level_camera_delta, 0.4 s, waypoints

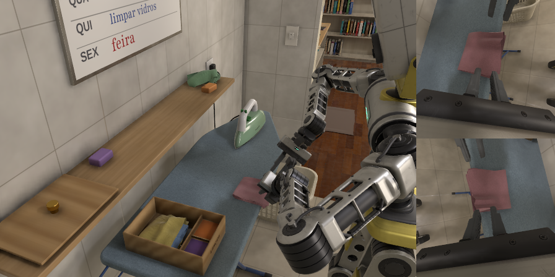R 229 714 996, -61 75 -26, -78 -53 33, 20. L 175 719 878, -22 72 66, 78 54 -32, 20. Base. Camera 1653, -1 50 87, 100 2 0

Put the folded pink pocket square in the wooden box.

R452384589524512494500 L526501475497512535500
